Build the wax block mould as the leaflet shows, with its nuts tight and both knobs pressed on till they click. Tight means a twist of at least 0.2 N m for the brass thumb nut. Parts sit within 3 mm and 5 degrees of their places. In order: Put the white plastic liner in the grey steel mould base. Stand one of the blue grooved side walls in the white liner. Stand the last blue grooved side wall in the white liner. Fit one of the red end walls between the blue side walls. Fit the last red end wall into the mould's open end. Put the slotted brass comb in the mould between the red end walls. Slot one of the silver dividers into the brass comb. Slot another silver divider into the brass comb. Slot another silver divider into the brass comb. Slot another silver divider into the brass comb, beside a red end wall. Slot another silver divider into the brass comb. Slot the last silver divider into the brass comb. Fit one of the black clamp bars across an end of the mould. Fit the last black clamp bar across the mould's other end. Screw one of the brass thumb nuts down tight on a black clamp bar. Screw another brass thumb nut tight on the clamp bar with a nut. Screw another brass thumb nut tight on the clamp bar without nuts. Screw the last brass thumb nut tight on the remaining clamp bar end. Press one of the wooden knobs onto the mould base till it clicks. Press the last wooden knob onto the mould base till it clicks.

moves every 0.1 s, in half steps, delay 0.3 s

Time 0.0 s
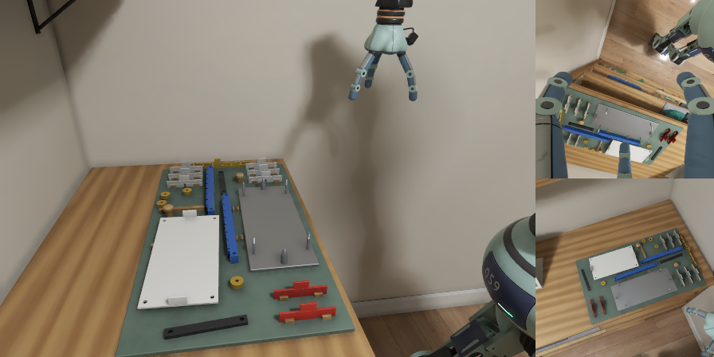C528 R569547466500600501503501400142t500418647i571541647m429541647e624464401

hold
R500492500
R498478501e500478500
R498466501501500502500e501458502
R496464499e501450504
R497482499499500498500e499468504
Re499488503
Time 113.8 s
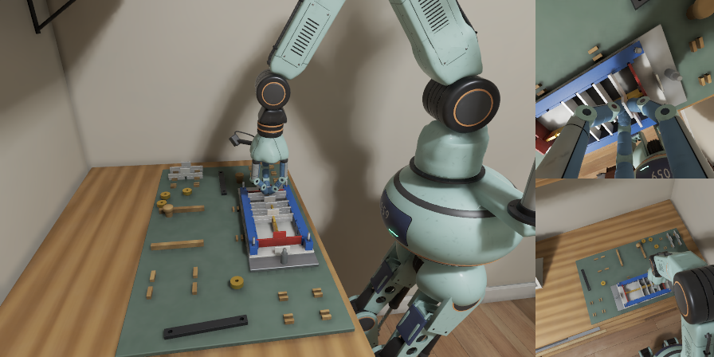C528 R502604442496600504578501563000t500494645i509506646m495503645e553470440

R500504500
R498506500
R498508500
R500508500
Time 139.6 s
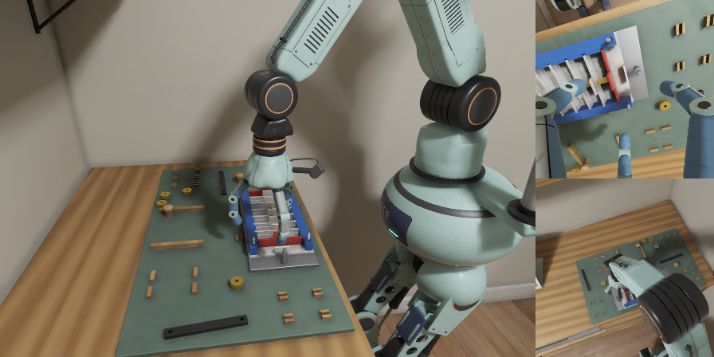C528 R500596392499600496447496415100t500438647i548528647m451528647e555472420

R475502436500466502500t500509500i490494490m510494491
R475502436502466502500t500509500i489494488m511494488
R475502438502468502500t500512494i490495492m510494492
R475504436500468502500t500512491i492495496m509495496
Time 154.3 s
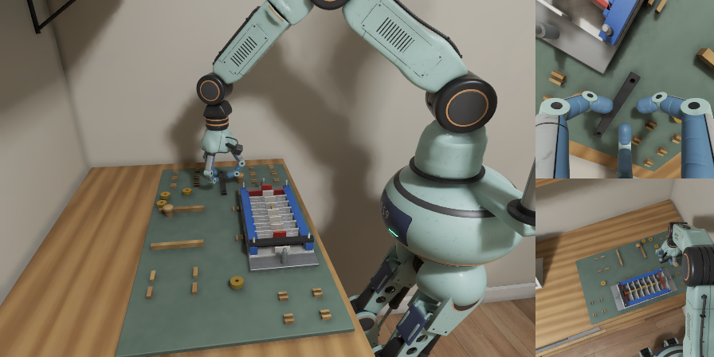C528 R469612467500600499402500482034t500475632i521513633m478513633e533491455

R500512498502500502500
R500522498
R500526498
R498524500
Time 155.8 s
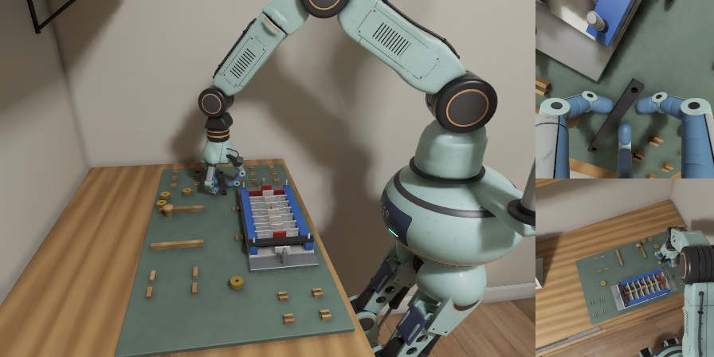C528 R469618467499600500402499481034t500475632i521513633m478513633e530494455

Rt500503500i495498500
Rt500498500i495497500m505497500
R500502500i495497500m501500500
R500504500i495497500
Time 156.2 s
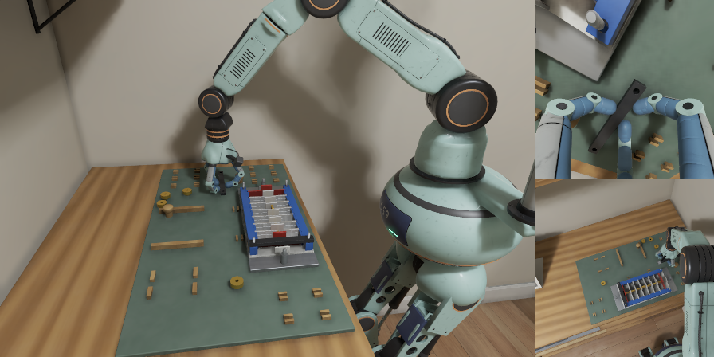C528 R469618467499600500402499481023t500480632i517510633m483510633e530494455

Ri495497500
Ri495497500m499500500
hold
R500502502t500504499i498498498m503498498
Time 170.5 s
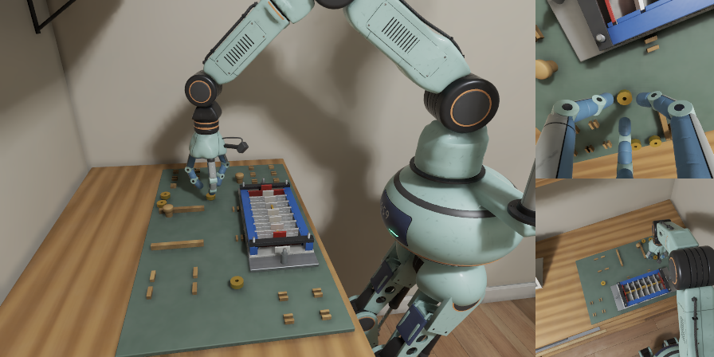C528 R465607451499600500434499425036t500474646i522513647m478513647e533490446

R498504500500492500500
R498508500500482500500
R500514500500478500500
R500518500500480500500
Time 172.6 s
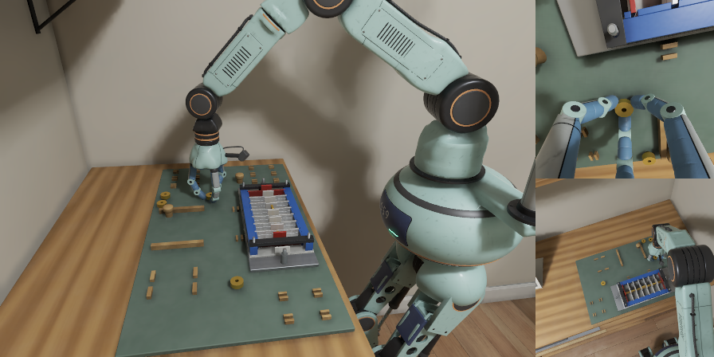C528 R464614451499600499448499415019t500482647i515509647m485509647e530494446

R515448501500486500500t500508496i491494495m509495495
R523448504500474500500
R538454505500460498500
R558466507500440498500m509494495
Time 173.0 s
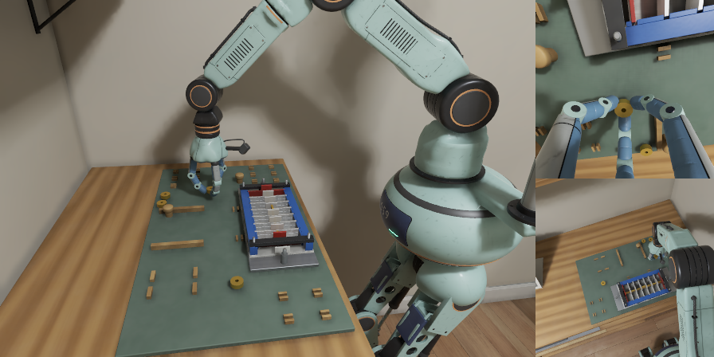C528 R466607451499600499451499413018t500482647i514509646m485509647e534488446

R577476509500422500500
R587488509500414500500i489493494m511493494
R591496508502410500500t500510496i488492494m512493494
R590500511502408500500t500511495i487492493m513492493
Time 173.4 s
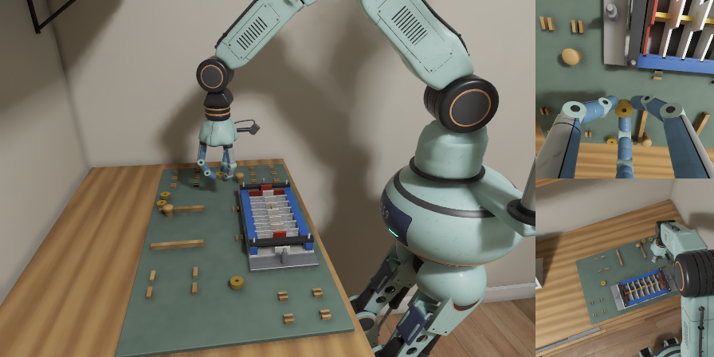C528 R474598452499600499479499402019t500482646i515509647m485509646e541480447

R590500511500408500500
R587502509500410498500
R579504509502418498500
R565508507502432500500
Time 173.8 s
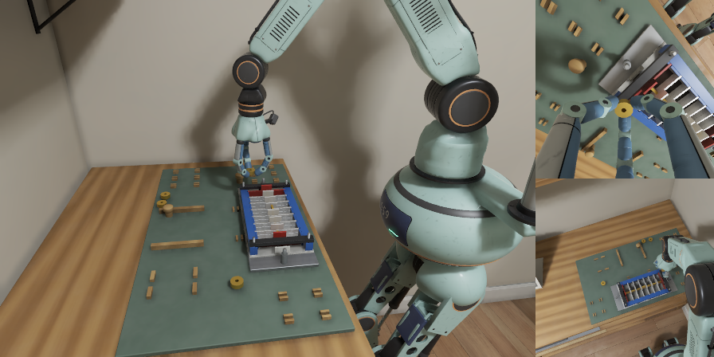C528 R493597454499600500545501410018t500482646i514508646m485509646e553470447

R550510506500450500500
R529512502500472498500
R508512500500490498500t500509496i489493494m511493495
R500508500t500508497i491494496m508494496
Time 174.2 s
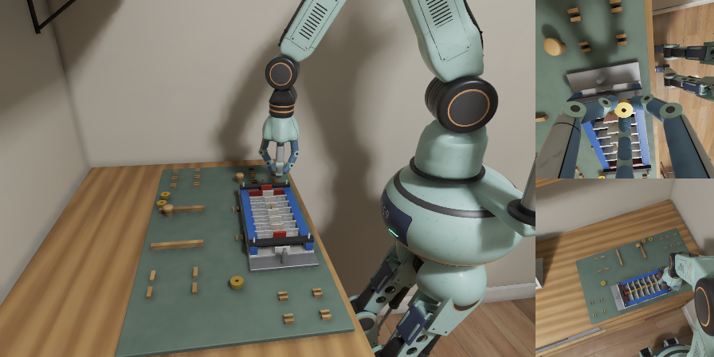C528 R512598456499600500590501457018t500482646i514508646m485509646e562464447

hold
R502500500500500500500i491494495
hold
R500502500
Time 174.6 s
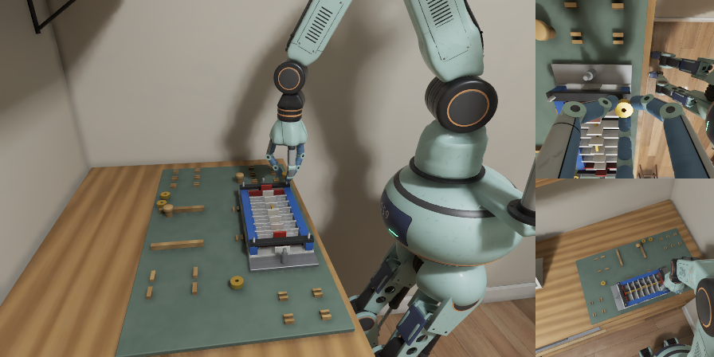C528 R514600457500600500593500464019t500482646i515509647m485508647e561465448

R501504504
R503504505
R503506504
R500508500
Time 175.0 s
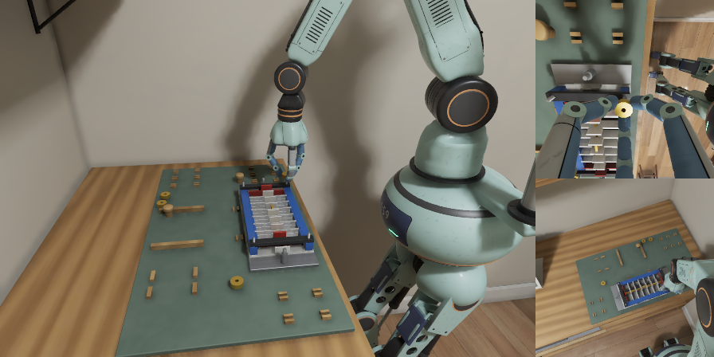C528 R515600457500600500594500465019t500482647i514508646m485508647e561465448

R500506498
R500506500
R500508500
R500508500
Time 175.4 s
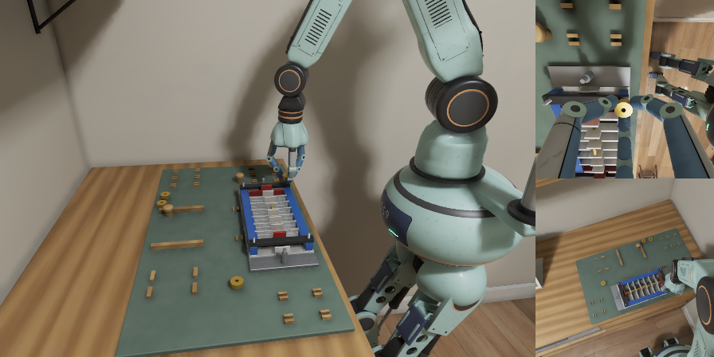C528 R515602457500600500594500465019t500482647i514508646m484508647e560465448

R500506500
Rt500509495i491493495m510494495
Rt500510495i490492494m511494494
Rt500511495i489492494m513493494
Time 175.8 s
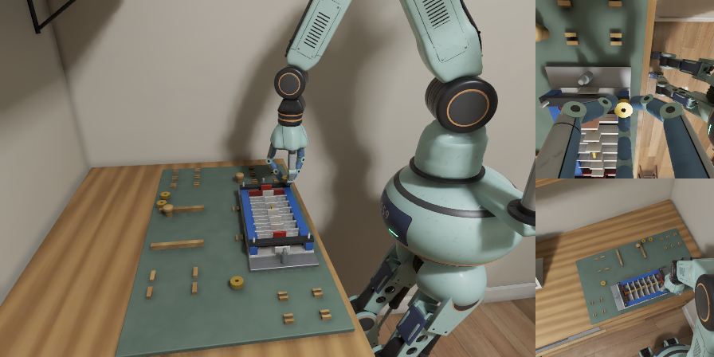C528 R515603457500600500594500465019t500482647i514508646m484508647e559466448

R500502500500508500500t500512495i488491493m513492493
R500502502500546500500
R500502502500588500500t500511495
R500500500500608500500
R500500502502614500500
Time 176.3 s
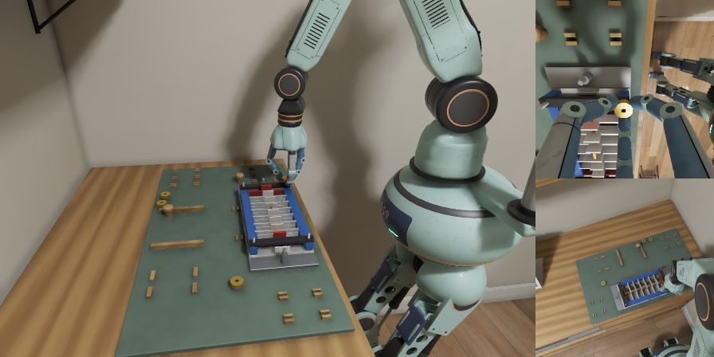C528 R515604457499600500591500458018t500482646i514508646m485509646e559466448

R500502502502612500500
R500502502500612500500
R500500502500612500500
R500500502500614500500
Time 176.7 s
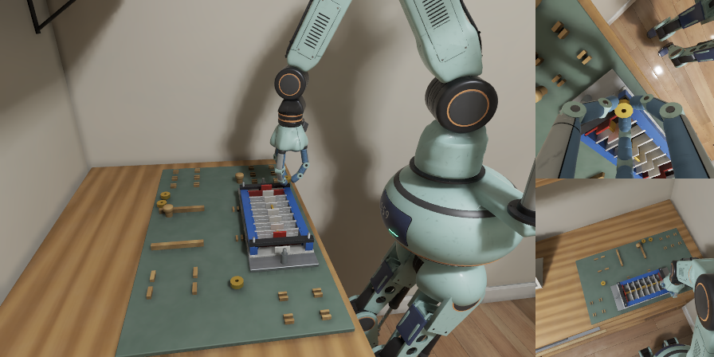C528 R515604457499600500543501410018t500483646i514508646m485509647e559466448

R500500502500612500500
R501500504500612500500
R501502504500614500500i487492493m512489493
R502500502500614500500
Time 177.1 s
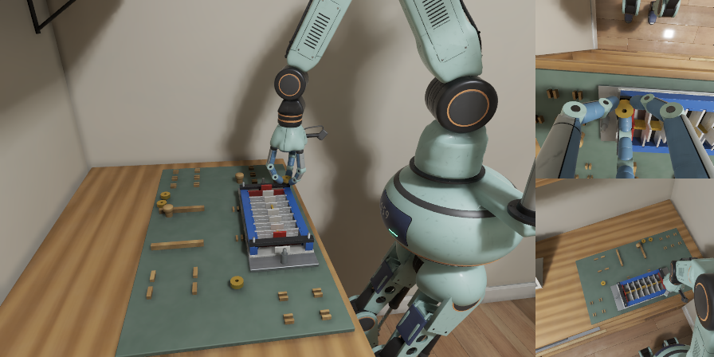C528 R515604457499600500460500408018t500483646i515508646m485510647e559466448

R502500502500612500500
R503502504500612500500
R502500502500614500500
R502500502500612500500i485492493m510488494
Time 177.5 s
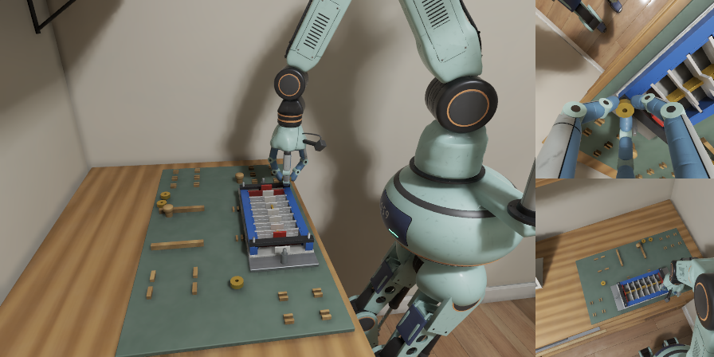C528 R515604457499600500405499469018t500483646i515509647m486510646e559466448

R502500502500612500500
R502500502500612500500
R502500502500612500500
R502500502500612500500
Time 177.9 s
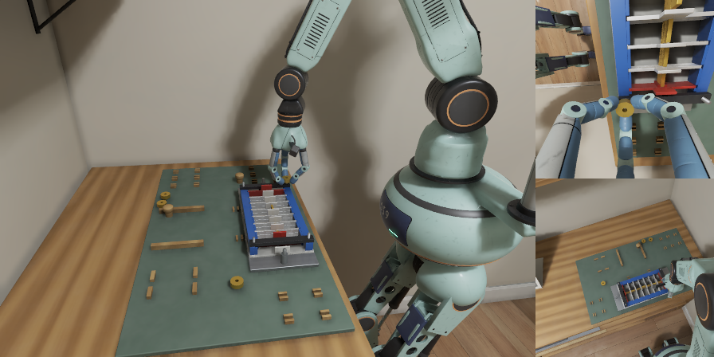C528 R515604457499600500420499560018t500483646i516509647m486509646e559466448

R502500502500614500500
R502500500500612500500
R502500500500612500500
R502500500500612500500
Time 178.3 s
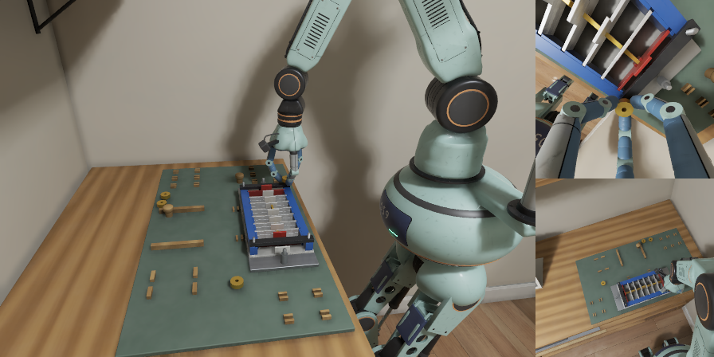C528 R515604457499600501481499598018t500482646i515508647m486509647e559466448

R502500500500612500500
R502500500500612500500t500509496i490495495m508492495
R500500500500614500500t500503499i496498499m503497499
R500500500500604500500t500499500i501501500m499501500
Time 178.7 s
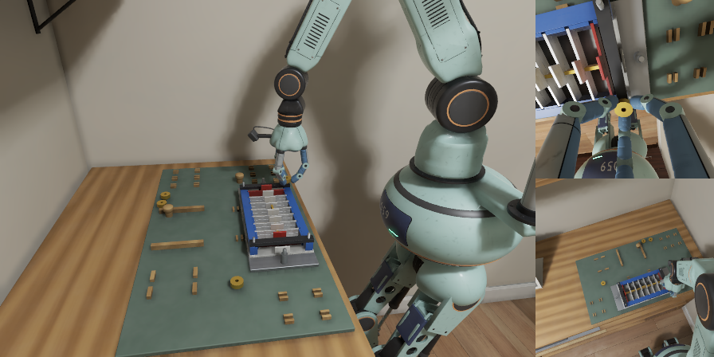C528 R515604457499600500569500572018t500482646i514508647m486508647e559466448

R500500500500564500500t500497500i503502500m498502500
R500502500500522500500t500496500i504502500m497502500
Rm497501500
Rt500499500i503502500m497501500
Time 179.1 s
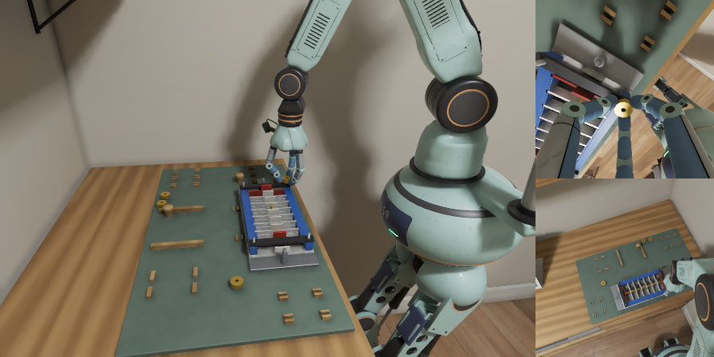C528 R515604457499600500600501508020t500481647i515508647m484509647e559466448

R500500500500492500500
R500500500500454500500
R500500500500412500500
R500500500500394500500
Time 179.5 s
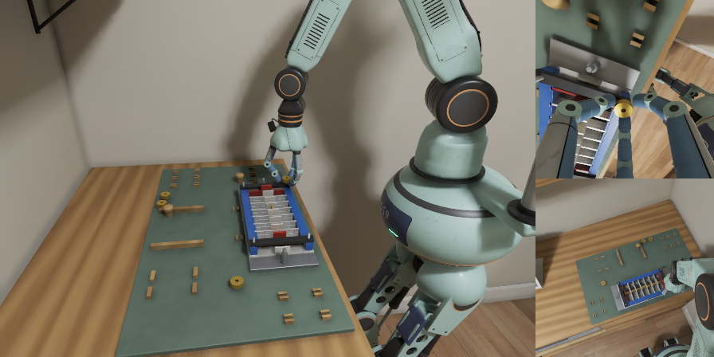C528 R515604457499600500600501499028t500477647i519511647m481511647e559466448

R500500500500390500500
R500500500500388500500
R500500500500388500500
R500500500500392500500
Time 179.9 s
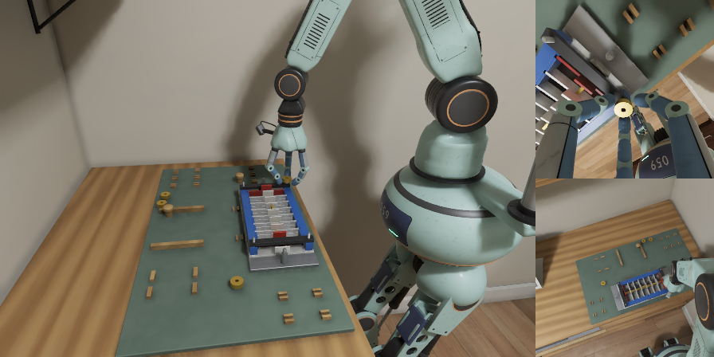C528 R515604457499600500586500551030t500477647i520511647m480511647e559466448

R500500500500390500500
R500500500500388500500
R498500500500388500500
R498500500500390500500
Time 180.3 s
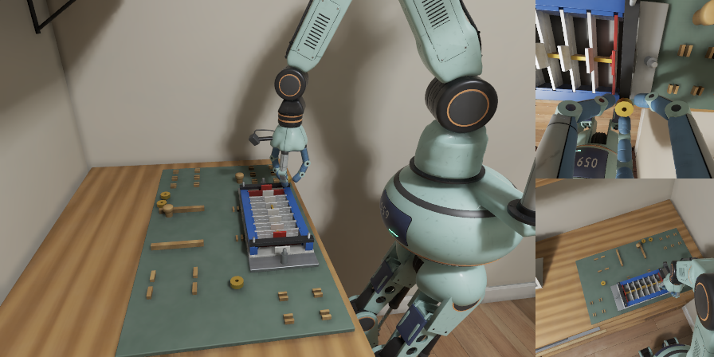C528 R515604457499600501520499598030t500477647i520511647m480511647e559466448

R500500500500392500500
R500500500500390500500
R500500500500388500500
R500500500500390498500
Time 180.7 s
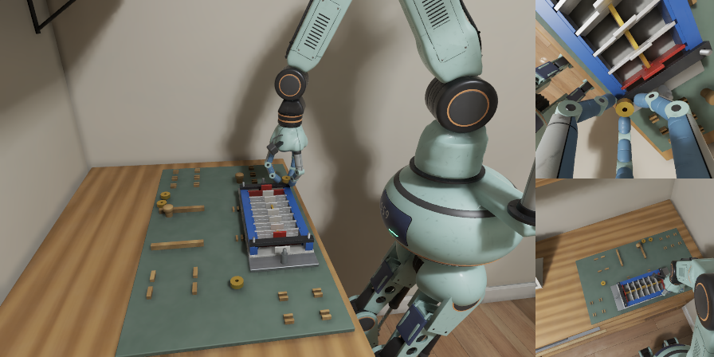C528 R515604457499600501440499580030t500477647i520511647m480511647e559466448

R500500500500390498500
R500500498500388500500
R500500498500388500500
R500500500500390500500
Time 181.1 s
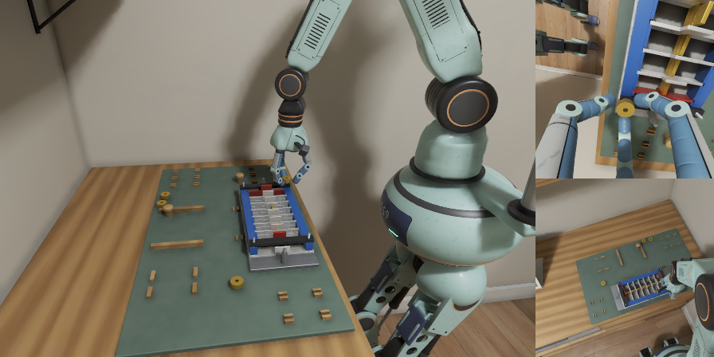C528 R515604457499600500400499508030t500477647i520511647m480511647e559466448

R500500500500390500500
R500500500500390500500
R500500500500390500500
R500500500500390500500
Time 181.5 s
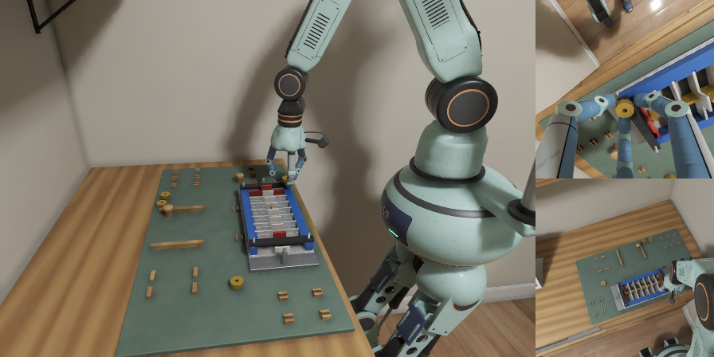C528 R515604457499600500428499430030t500477647i520511647m480511647e559466448

R500500500500390500500
R500500500500390500500
R500500500500390500500t500505500i495497500m506497499
R500500500500388500500
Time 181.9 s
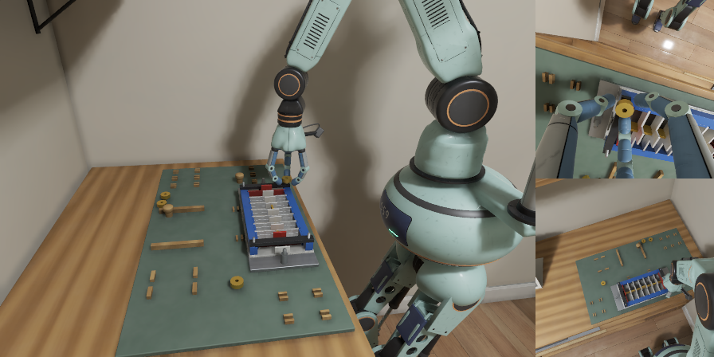C528 R515604457499600500514500401030t500477647i520511647m480511647e559466448

R500500500500398500500t500505500i495497500
R500500500500436500500t500505500i499499500m500500499
R500500500500478500500t500503498i495497497m504498498
Rt500507496i490494494m510495495
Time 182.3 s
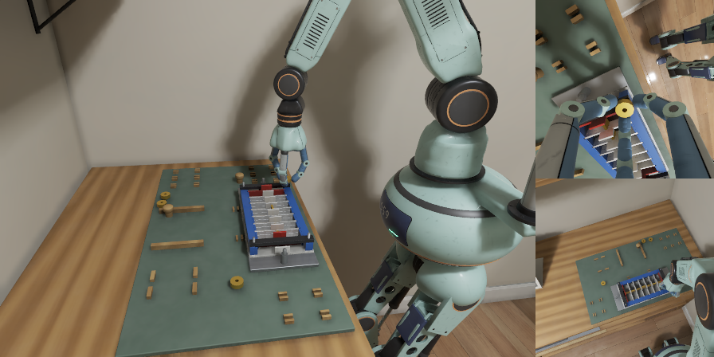C528 R515604457500600500577500436022t500481647i517510647m484509647e559466448

Rt500510495i486492492m515492493
R500500498500508500500t500510495
R500500498500546500500
R500498500500588500500
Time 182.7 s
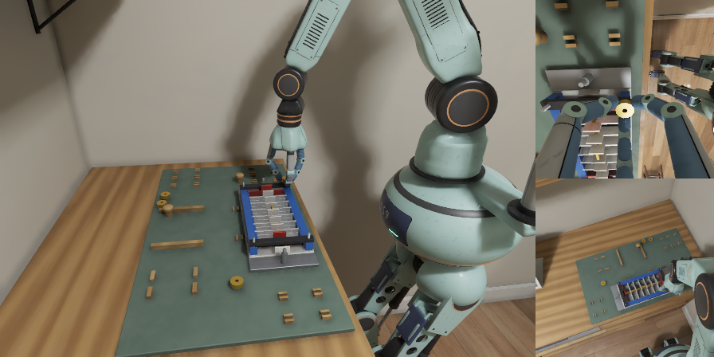C528 R515604457500600500592500460020t500482646i515509646m484509646e558466448

R500498500500608500500i485495493
R500500500500612500500
R500500500502612500500
R500498500502610500500
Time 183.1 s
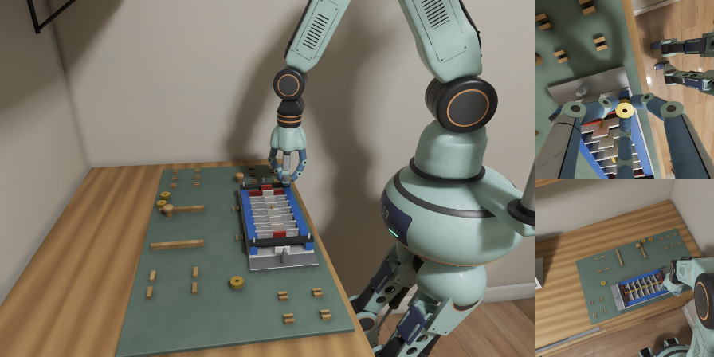C528 R515604457500600500573500432018t500483646i516507646m486509646e558466448

R500498500500612500500
R500498500500610500500
R500498500500612500500i485495493m512491493
R500498500500610500500
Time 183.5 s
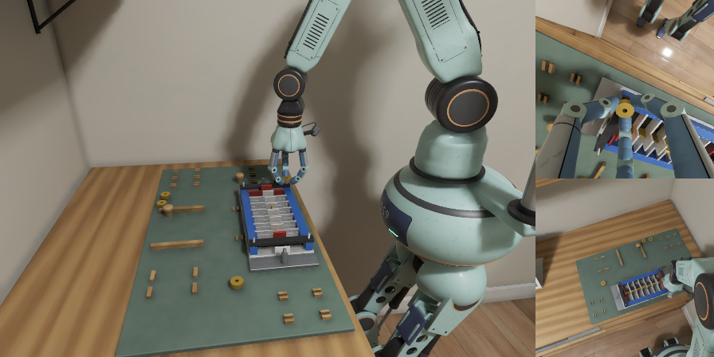C528 R515604457500600501497501400018t500483646i516508646m485509646e558466448

R500498500500610500500
R500498500500610500500
R500498500500612500500
R500498500500610500500
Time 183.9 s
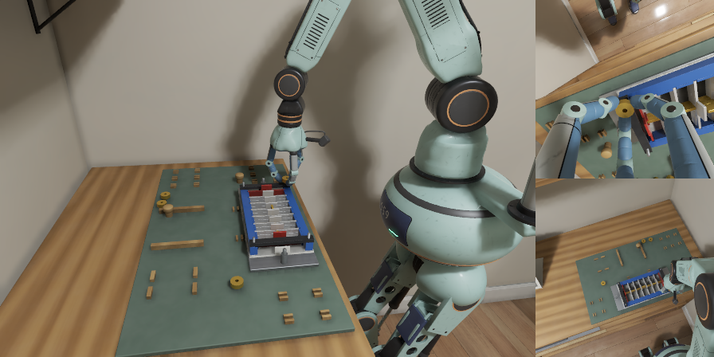C528 R515604457499600500418500443018t500483646i515508646m485509646e558466448

R500498500500610500500
R500498500500612500500i485496494
R500498500500610500500
R500498500500612500500
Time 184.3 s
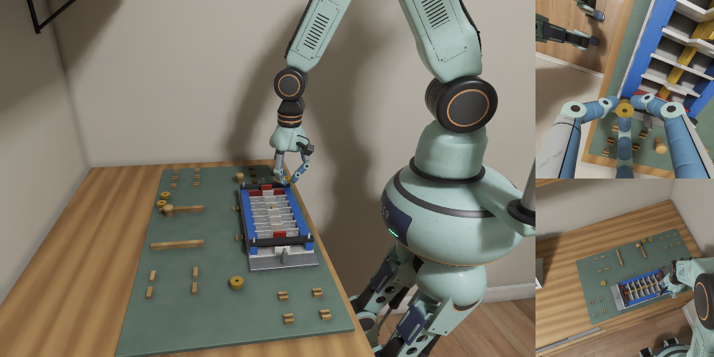C528 R515604457499600500403499524018t500483646i515508646m485509646e558466448

R500498500500610500500
R500498500500612500500
R500498500500610500500
R502498500500610500500
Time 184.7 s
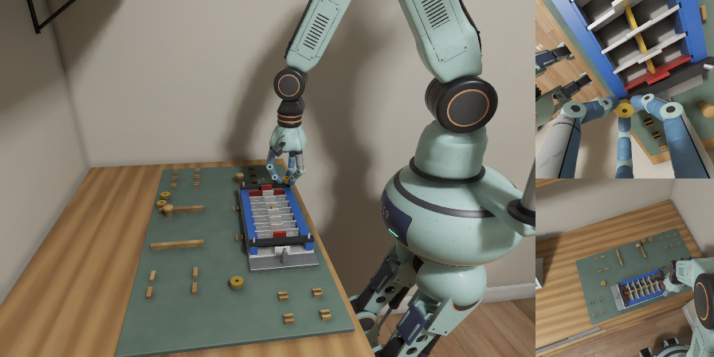C528 R515604457499600500444499583018t500483646i515509647m485508646e558466448

R502498500500610500500
R502498500502612500500
R502498500502610500500
R502498500500610500500t500507497i489496495m510493495
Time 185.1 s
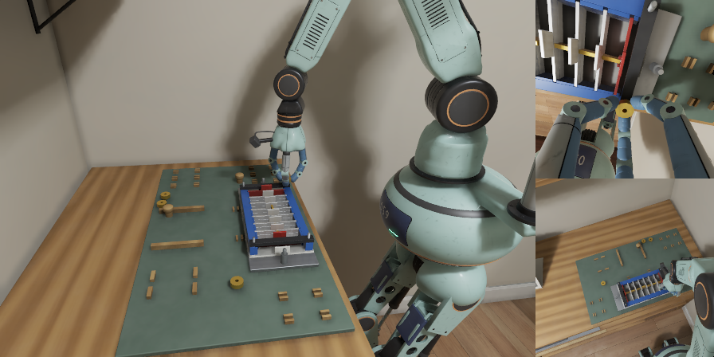C528 R514604457499600500525500597018t500483646i515509647m485508646e558466448

R502498500500610500500t500502499i496499498m504498498
R502498500500604500500t500499500i501501500m499501500
R500498500500566500500t500497500i502502500m497502500
R500500500500522500500t500497500i502503500m497502500
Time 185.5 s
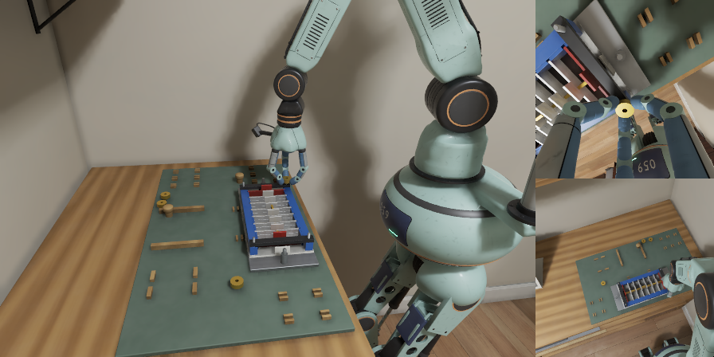C528 R514604457500600501589500546019t500483646i515509647m485508646e558466448

Ri502502500
Ri503502500m498501500
R500500500500492500500t500499500i502501500
R500500500500454500500
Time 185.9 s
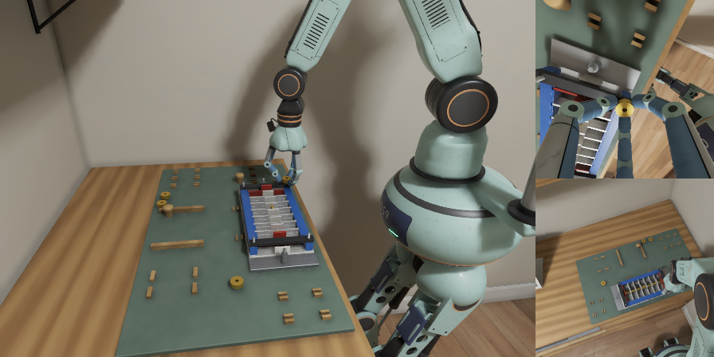C528 R515604457500600500600500498025t500479646i518511647m482510646e558466448

R500500500500412500500t500499500
R500500500500392500500
R500500500500388500500
R500500500500388500500
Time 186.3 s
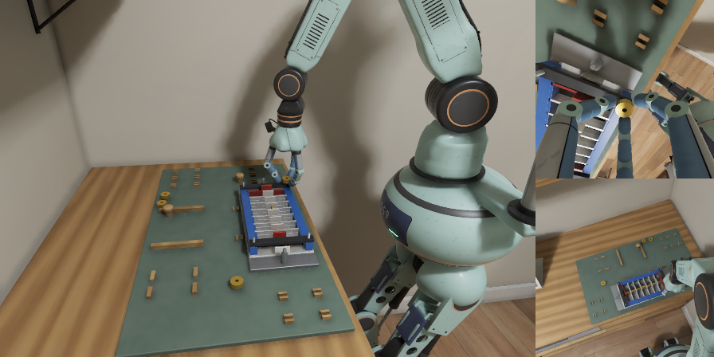C528 R515604457500600501598500522029t500478646i520512647m480511646e558466448

R500500500500390500500
R500500500500390500500
R500500500500390500500
R500500500500390500500
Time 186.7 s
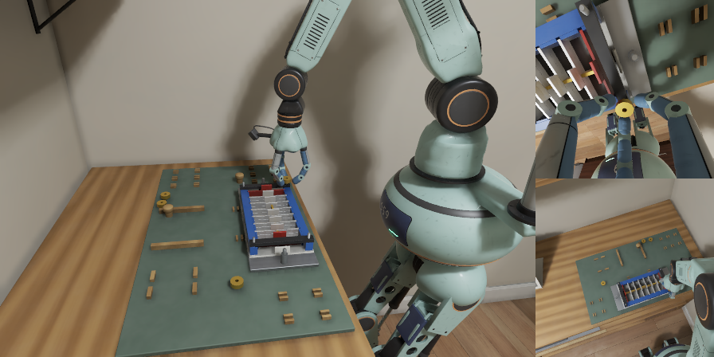C528 R515604457499600501557500582029t500477646i520512647m480511647e558466448

R500500500500388500500
R500500500500388498500
R500500500500388498500
R498500500500388500500
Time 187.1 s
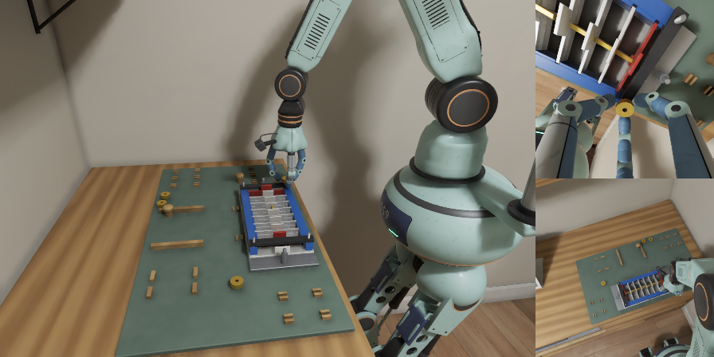C528 R515604457499600501477499597029t500477646i520512647m480511647e559466448

R500500500500390500500
R500500500500388500500
R500500500500390500500
R500500500500388498500
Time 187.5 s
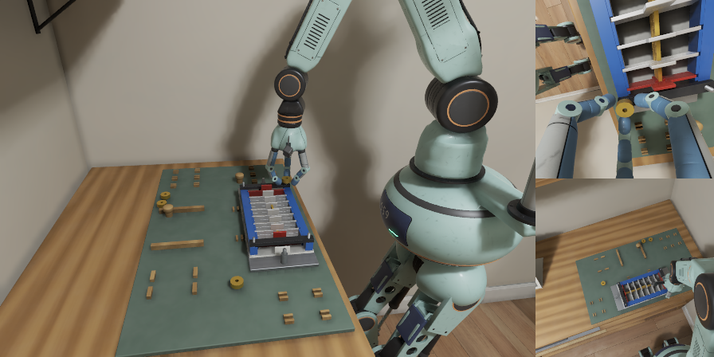C528 R515604457499600501412499547029t500477646i520512647m480511647e559466448

R500500500500388498500
R500500500500388500500
R500500500500390500500
R500500500500390500500
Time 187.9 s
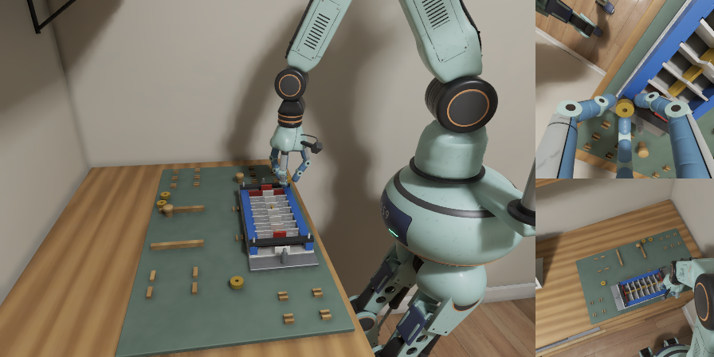C528 R515604457499600500410500456029t500477646i520512647m480511647e558466448

R500502500500390500500
R500502500500388500500
R500500500500390500500
R500500500500388500500
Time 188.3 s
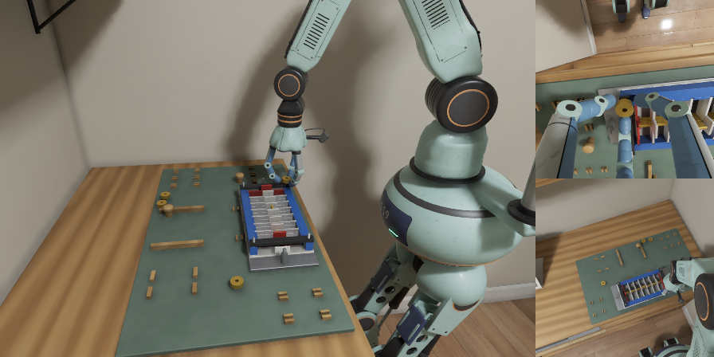C528 R515604457499600500474500404029t500477646i520512647m480511647e558466448

R500500500500388500500t500504500i495497499m504498500
R500500500500390500500
R500500500500396500500t500504500i495497500m504498500
R500500500500436500500t500504500i500499500m504497500
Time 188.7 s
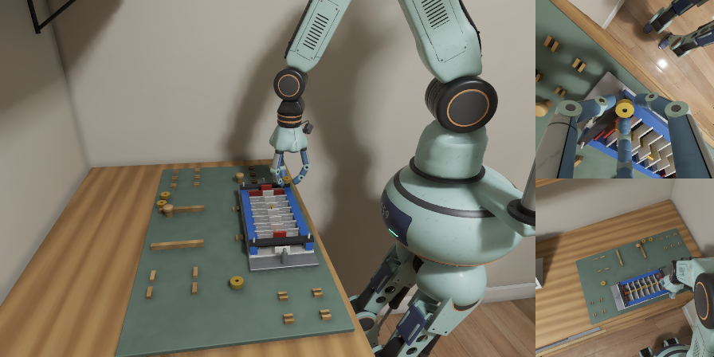C528 R515604457499600500545500411029t500477646i520512647m480511647e558466448

R500500500500478500500t500501500i499499500m501499500
Rt500504498i494496497m507497497
Rt500507496i489493494m511495494
R500500500500510500500i490494495m510496495
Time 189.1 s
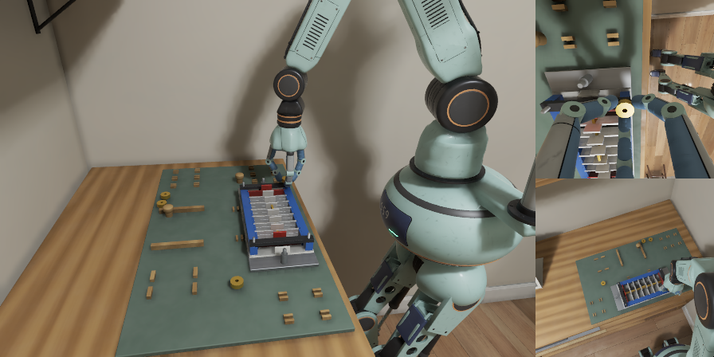C528 R514604457500600500592500461021t500482647i516510647m484509647e558466448

R500500500500548500500t500506497
R500500500500588500500
R502498500500606500500t500507497i490495495m510496495
R502498500500610500500t500508497i488494494m511495494
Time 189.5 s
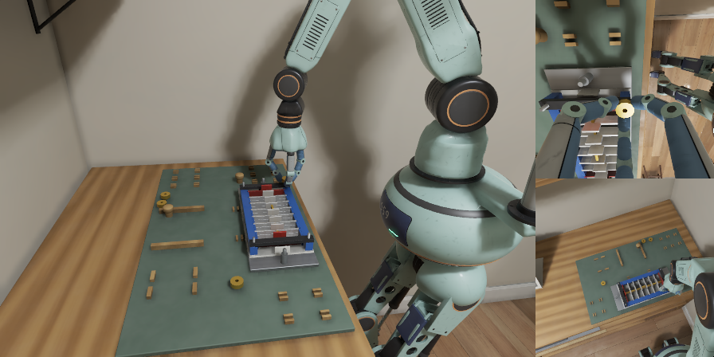C528 R514604457500600500589500455019t500482646i515509646m485508646e558467448

R500500500500612500500t500509496i487494493m513494493
R500500500500610500500i486493493
R502498500500610500500
R502498500500612500500
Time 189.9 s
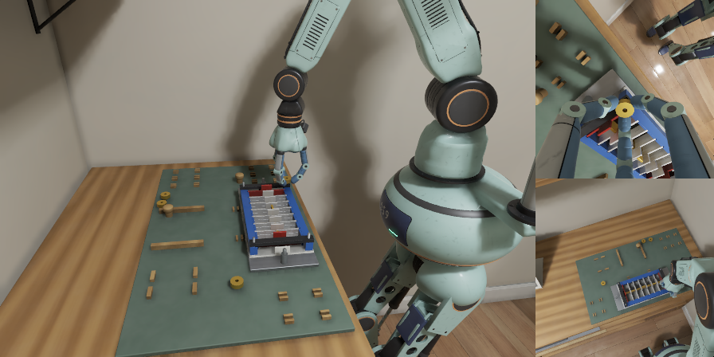C528 R514604457499600500540500408019t500482646i515508646m485508646e558466448

R502498500500612500500
R500498500500612500500
R500498500500610500500
R500498500500612500500
